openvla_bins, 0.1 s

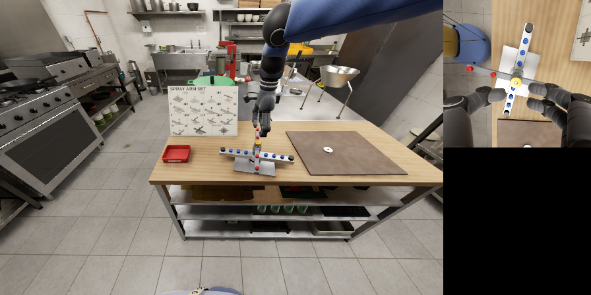R 164 -75 635, 0 76 65, 0 -65 76, 37, tips 0 -31 159, 15 28 160, -15 28 160. Base. Camera 1409, 0 -76 -65

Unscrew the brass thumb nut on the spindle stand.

128 132 131 128 128 128 62 128 128 128 128 128 128 128 128 128 128 128 128
